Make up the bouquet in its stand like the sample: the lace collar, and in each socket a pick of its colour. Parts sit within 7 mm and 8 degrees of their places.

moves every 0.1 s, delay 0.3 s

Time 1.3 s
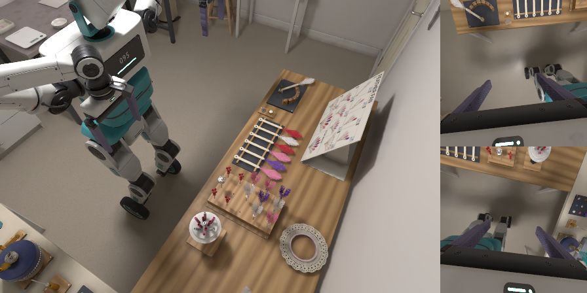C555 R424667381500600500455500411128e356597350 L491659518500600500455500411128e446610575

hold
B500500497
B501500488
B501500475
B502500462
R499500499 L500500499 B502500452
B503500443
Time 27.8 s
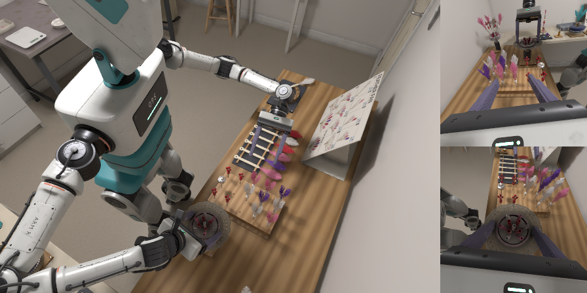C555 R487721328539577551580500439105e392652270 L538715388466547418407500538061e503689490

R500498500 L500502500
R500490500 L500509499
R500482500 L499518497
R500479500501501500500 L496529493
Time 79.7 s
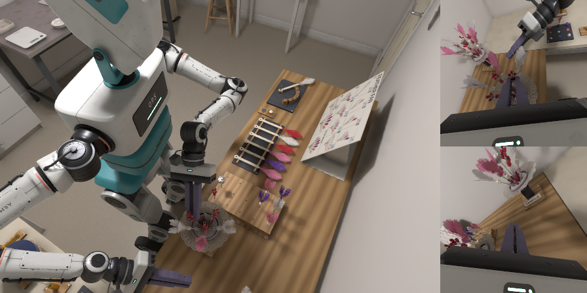C555 R478722285587550495454575452003e357647288 L479703326498572430406522525011e511675438

L502506500
L501505500
L501505500
L501504500
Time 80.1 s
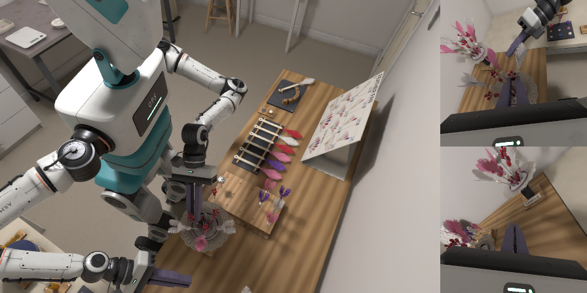C555 R478722285587550495454575452003e357647288 L480705326498572431406522526011e511677439

hold
hold
L500502500500499500510
L500502501500499500507
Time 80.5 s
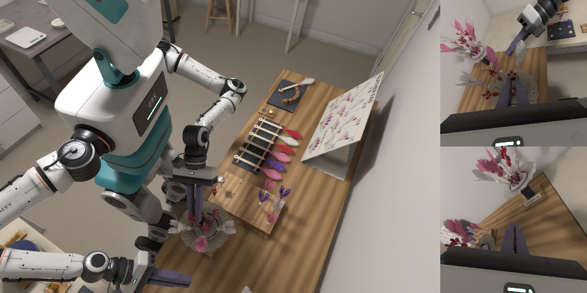C555 R477722285587550495454575452003e357647288 L480706326498572430406522526011e511677439

L500502501501500500500
hold
L500500499
hold
L500496503
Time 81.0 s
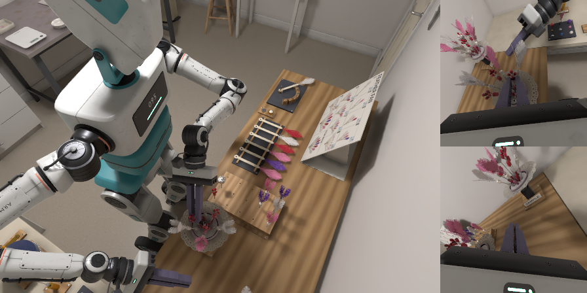C555 R478722285587550495454575452003e357647288 L480707326499572431406522525018e511678439

L500492508
L502488515
L504486523
L507488532500499502496
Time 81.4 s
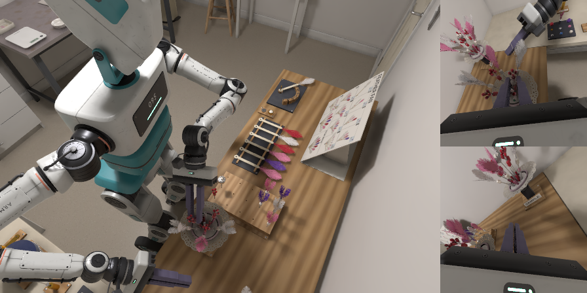C555 R478722285587550495454575452003e357647288 L480706327498572431406522525018e512677440

L513494542499499503500e508499545
L516500549499499503500
L517503551499498504500
L517508549500498505500
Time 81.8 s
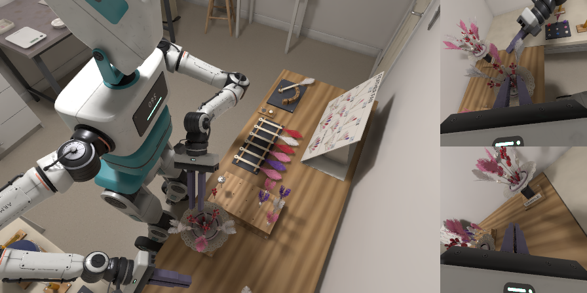C555 R477722285587550495454575452003e356647288 L483700338498572430405521524018e515676453

L518516547500498505500
L517523544499497506500
L516530541499496506500
L516535537499496506500
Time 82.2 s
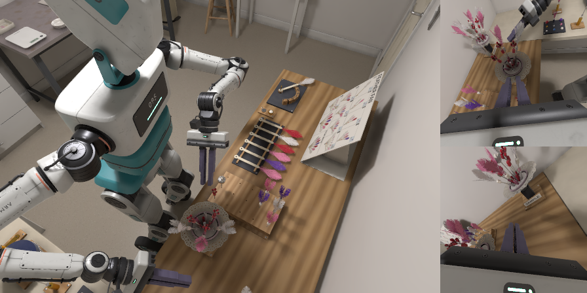C555 R477722285587550495454575452003e356647288 L490703360496570429403515521014e512678481

L516538533499497507500
L514539525499497507500
L510538513499497505500
L505531501500498503500
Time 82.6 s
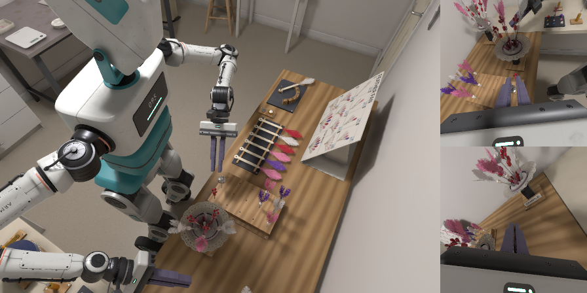C555 R477722285587550495454575452003e356647288 L497716378493568427401507516014e500681503

L501521493
L500511492
L500505496
hold
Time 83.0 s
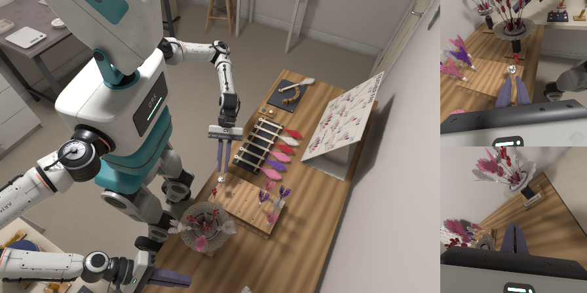C555 R477722285587550495454575452003e356647288 L501731382491567426401500512014e496685505

hold
hold
L499505494
L499510487
L499511485499500500500
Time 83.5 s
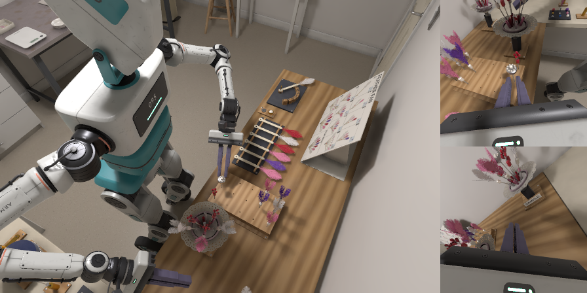C555 R478722285587550495454575452003e357647288 L501733380491567426401500512014e496686504

L500510488
L499506493
Le502498498
L500500500
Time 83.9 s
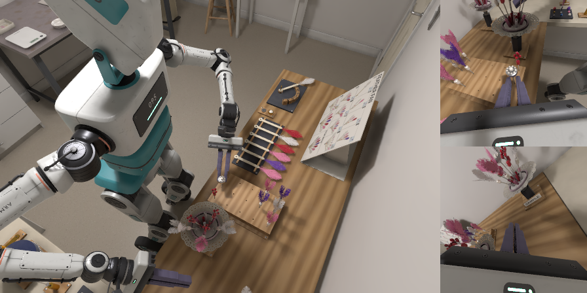C555 R478722285587550495454575452003e357647288 L501737375491567426401500512014e497690499

L501500501500500500486
hold
hold
hold
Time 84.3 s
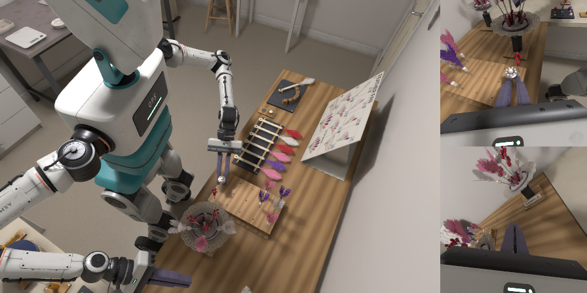C555 R478722285587550495454575452003e357647288 L500738374491567426401500512014e498689499

hold
hold
L500499500
L500492500
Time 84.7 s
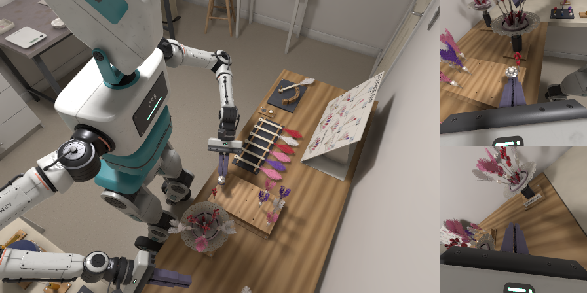C555 R478722285587550495454575452003e357647288 L500738374491567426401500512000e498689499

L500483500
L500473500500499500500
L500465500500498500500
L500457499500497500500
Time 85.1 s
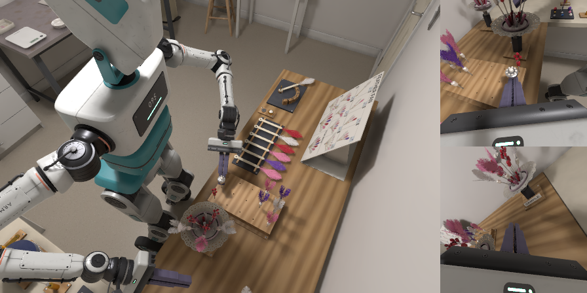C555 R478722285587550495454575452003e357647288 L500735374491567426401500512002e499688499

L499453497500495500500
L496455490499493500500
L492460480499491500500
L488469469499490500500
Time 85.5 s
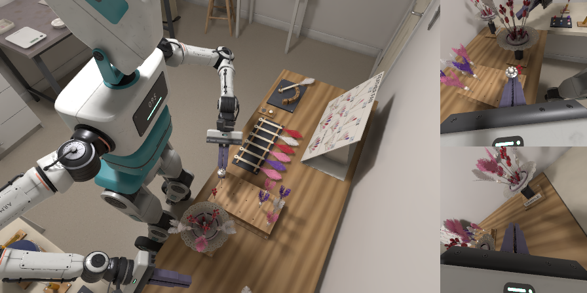C555 R478722285587550495454575452003e357647288 L501719374494567426400500508002e502683498

L485479460499490500500
L483486456499490500500
L483489456499490500500
L483489457499491500500
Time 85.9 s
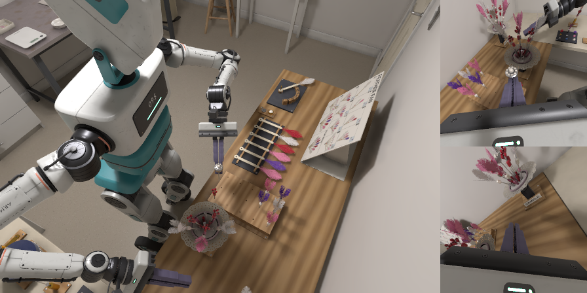C555 R477722285587550495454575452003e357647288 L497704366503566425400501496002e508682487

L484490457499491500500
L487495461499493500500e495496448
L492499467499495499500
L498503476499497500500
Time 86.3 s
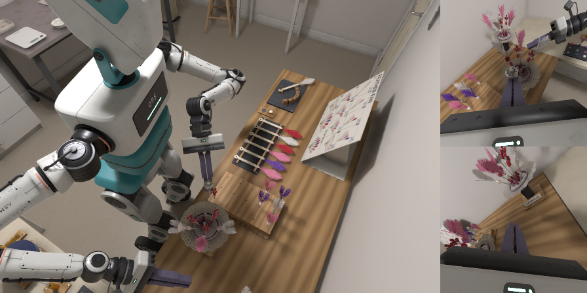C555 R478722285587550495454575452003e357647288 L489698344515565426402500480002e511685452

L501505485
L501504493500500500500
hold
hold
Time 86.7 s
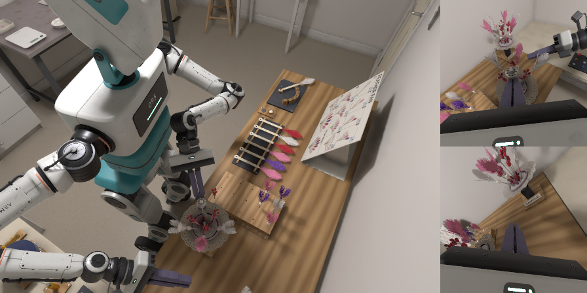C555 R477722285587550495454575452003e357647288 L486698331521565427404500473002e508684440

hold
L501500499
L501501497
L501501496
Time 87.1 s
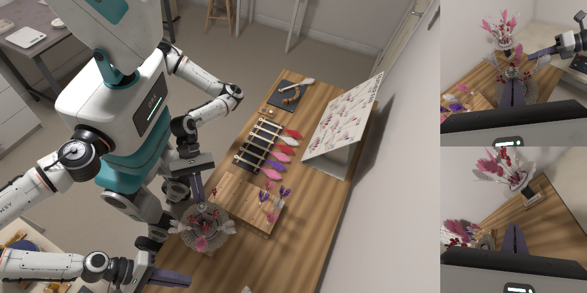C555 R478722285587550495454575452003e357647288 L486699330521565427404501473002e508684439

L501501495
L502502496
L502503497
L501504498
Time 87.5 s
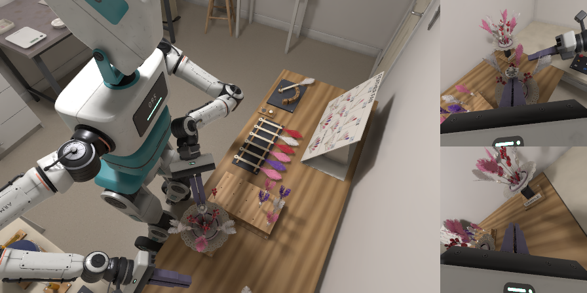C555 R478722285587550495454575452003e356647288 L487699329521565427404501473002e508684438

L500505499
L500505500
L500505500
L500506500
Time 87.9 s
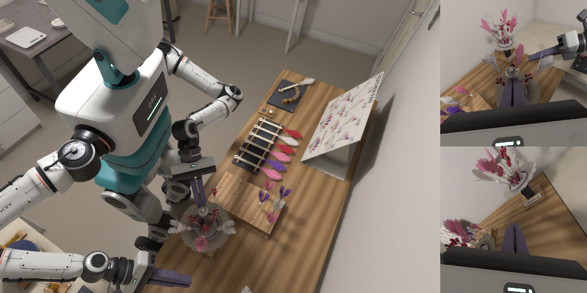C555 R478722285587550495454575452003e357647288 L487701328521565427404501473002e508685438

L500506500
L501505501
L501505501
L500506500
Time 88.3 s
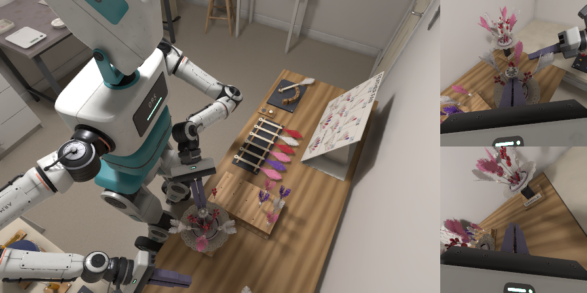C555 R478722285587550495454575452003e357647288 L487703328521565427404501473002e507686439

L500506500
L500505500
L500505500
L500504500
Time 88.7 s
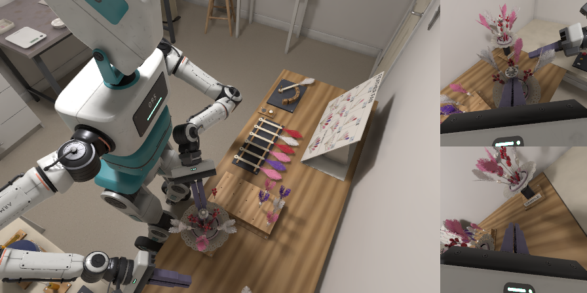C555 R478722285587550495454575452003e356647288 L487706328521565427404501473002e507687440

hold
hold
L500501500500500500511
hold
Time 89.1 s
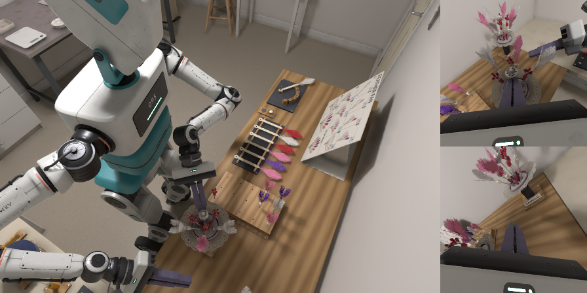C555 R477722285587550495454575452003e357647288 L487707328521564426404501473002e506688440

hold
L501501500501500500500
hold
hold
L499497503
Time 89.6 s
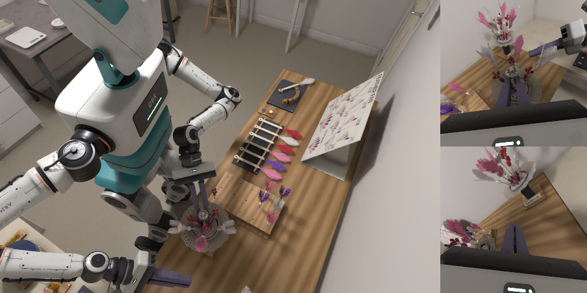C555 R478722285587550495454575452003e357647288 L487708328521565427404501473013e506688440

L497493508
L497490514
L497489520
L500496528500502500507
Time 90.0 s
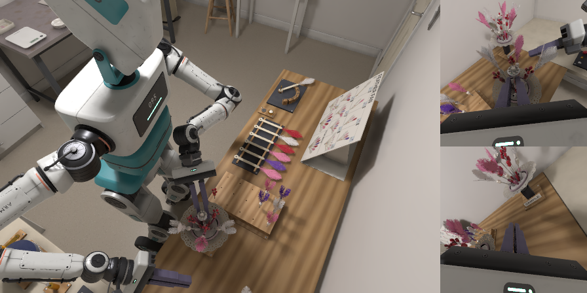C555 R478722285587550495454575452003e357647288 L487706329521565427404501473013e507688441

L504507537500504500500e507501543
L508515544501505500500
L509518547501507501500
L509519547501508501500
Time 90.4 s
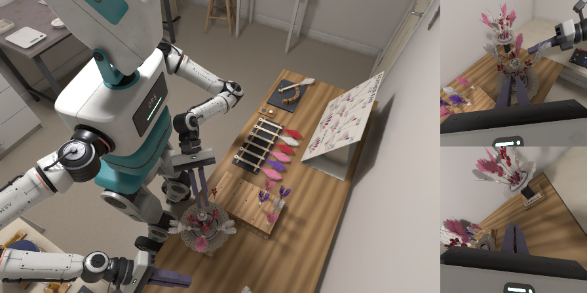C555 R478722285587550495454575452003e356647288 L487705341519565426403501476013e509688453

L509519547501510500500
L508521542502510500500
L508524533502509501500
L506529519501507501500
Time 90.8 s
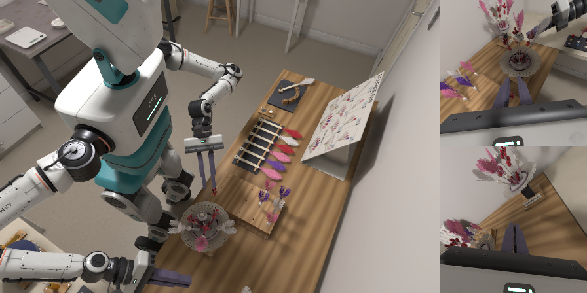C555 R478722285587550495454575452003e356647288 L491713362509566425401501488020e507687482

L504533503501504500500
L501530494501502500500
L501522492
L500513495
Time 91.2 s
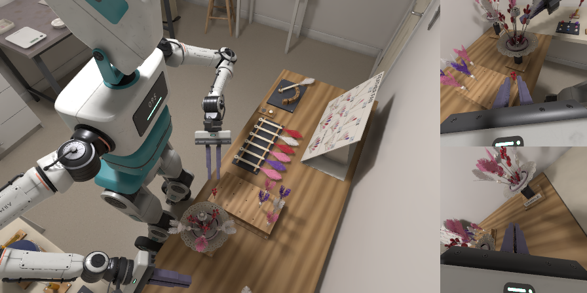C555 R478722285587550495454575452003e356647288 L494725371501567426400500499020e503685496

L500505497
hold
hold
hold
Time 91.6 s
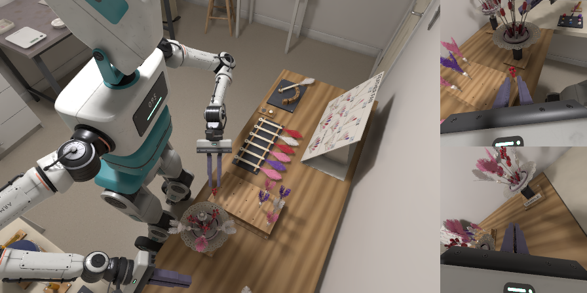C555 R478722285587550495454575452003e357647288 L494731369500567426400500500020e502689493

L500504494
L500510488
L500512485
L500510487499500500500
L500506493
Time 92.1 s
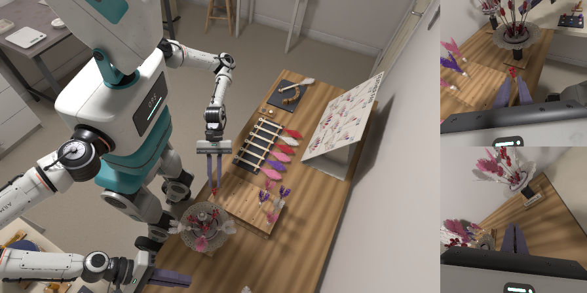C555 R477722285587550495454575452003e357647288 L494733367500567426400500499020e502690491

hold
L500500500
L500499500500500500489
hold
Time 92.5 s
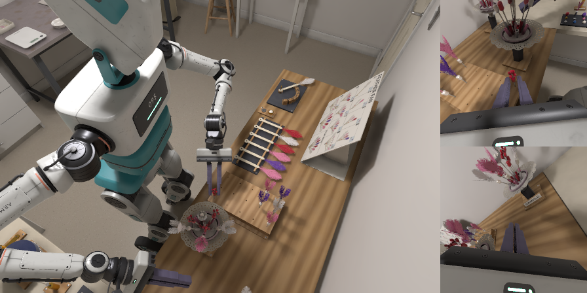C555 R478722285587550495454575452003e357647288 L494736362500567425400500499020e502693488

hold
hold
L500499500
L500492500
L500483500
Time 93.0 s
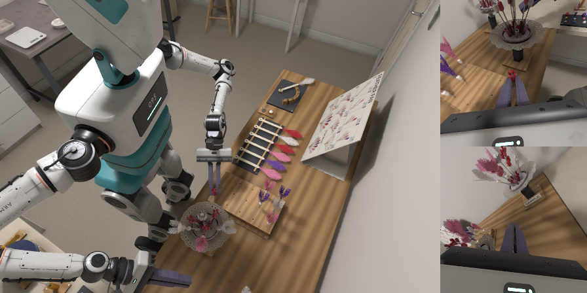C555 R478722285587550495454575452003e357647288 L494736362500567425400500499011e502693488

L500473500e510486499
L501464500499500500500
L500456499497500499500
L499452497496500499500
